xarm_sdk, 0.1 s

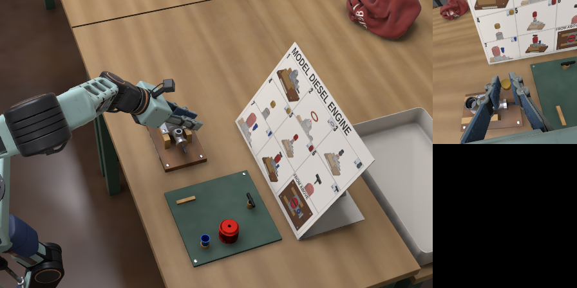R 559 151 167, 71 21 -68, 28 -96 0, 22. Base. Camera 366 -933 1382, 15 63 -76, 98 -18 5
arm.set_servo_cartesian([558.8, 150.6, 166.5, 179.8, -47.5, 16.4])
arm.set_gripper_position(135)
base.move(0.0, 0.0, 0.0)

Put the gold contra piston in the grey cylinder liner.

arm.set_servo_cartesian([537.7, 194.6, 171.6, 179.9, -47.6, 18.4])
arm.set_gripper_position(105)
